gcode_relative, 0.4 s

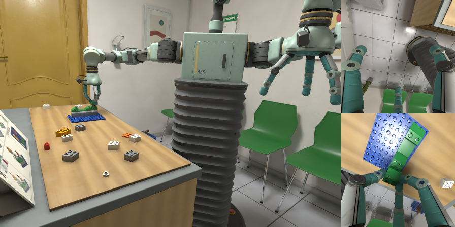R 73 -612 86, 1 1 -100, -66 -75 -1, 19, tips 0 -37 147, 7 5 145, -5 6 144. L 481 226 250, 0 0 -100, 0 -100 0, 142, tips 0 82 147, 71 -41 147, -71 -41 147. Base. Camera 1025 23 298, -95 -20 -23, -22 97 6

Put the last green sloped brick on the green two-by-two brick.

T1 G91 G1 X0.6 Y-0.2 Z-3.2 A1.9 B-0.7 C-1.5 S4.7
